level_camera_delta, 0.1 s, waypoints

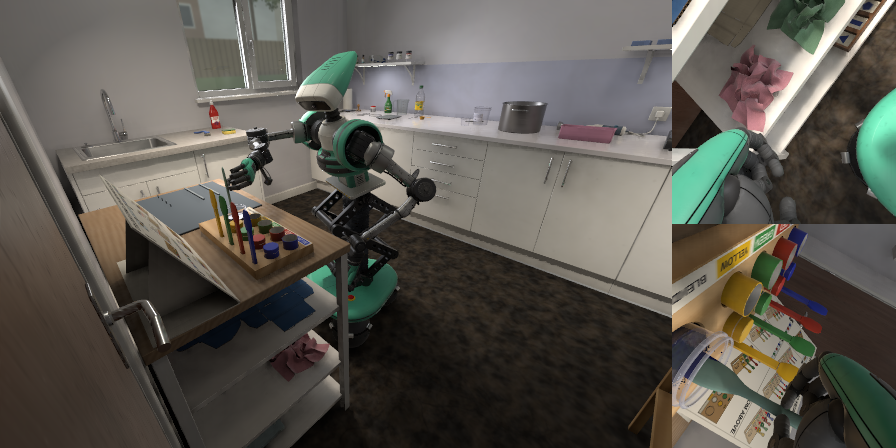R -383 344 952, -82 23 -53, 55 1 -84, 1, tips 18 34 106, 18 56 108, 7 44 64, -10 43 56, -22 42 51. L 50 832 1019, 39 90 19, 81 -43 40, 12, tips 17 -28 107, 18 -67 108, 6 -43 74, -10 -40 66, -22 -39 59. Base. Camera 1347, -1 46 89, 100 3 0

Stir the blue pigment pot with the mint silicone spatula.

R524501517500500499499t500503498i501495497m500500500r500500501l500500500 L501499501500499502500t501501500i499500500m500500500r500501500l500500500 B500500499
